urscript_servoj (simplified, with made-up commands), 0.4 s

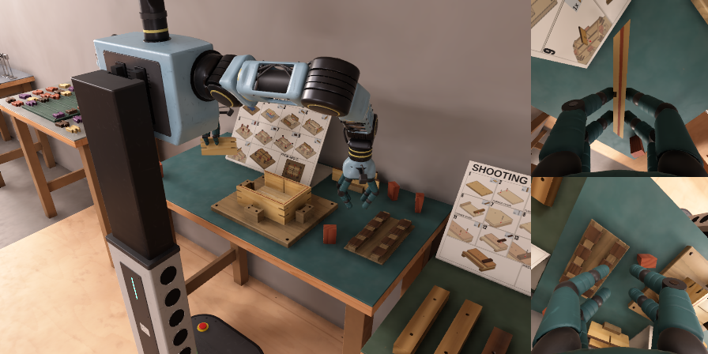R joints 39 104 -72 119 -97 56 73, 299 -453 151, 0 0 -100, -60 80 0, 26, tips 19 -21 131, 19 21 131, -19 21 131, -19 -21 131. L joints 33 55 -56 116 56 -89 91, 385 220 123, 0 1 -100, -78 -62 0, 8, tips 19 12 130, 19 -12 131, -19 -13 131, -19 11 131. Torso joints 878. Base. Camera -592 -915 781, 65 58 -49, 65 -76 -4
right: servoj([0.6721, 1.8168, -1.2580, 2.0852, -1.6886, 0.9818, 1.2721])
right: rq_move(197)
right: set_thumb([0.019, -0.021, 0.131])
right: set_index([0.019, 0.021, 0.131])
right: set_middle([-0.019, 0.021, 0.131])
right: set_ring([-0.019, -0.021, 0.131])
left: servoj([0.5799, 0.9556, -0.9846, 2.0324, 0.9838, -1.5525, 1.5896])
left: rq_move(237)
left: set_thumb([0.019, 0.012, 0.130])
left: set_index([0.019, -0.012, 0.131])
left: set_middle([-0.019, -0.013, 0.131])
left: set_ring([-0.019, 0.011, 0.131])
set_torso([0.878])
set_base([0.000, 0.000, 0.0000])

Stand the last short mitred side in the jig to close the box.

right: servoj([0.6719, 1.8170, -1.2586, 2.0849, -1.6878, 0.9806, 1.2712])
right: rq_move(195)
left: servoj([0.7068, 0.7393, -1.1621, 2.0590, 0.9282, -1.6476, 1.0937])
left: rq_move(255)
left: set_thumb([0.019, -0.002, 0.124])
left: set_index([0.019, 0.011, 0.119])
left: set_middle([-0.019, 0.009, 0.119])
left: set_ring([-0.019, -0.010, 0.119])
set_base([0.000, 0.000, -0.0002])
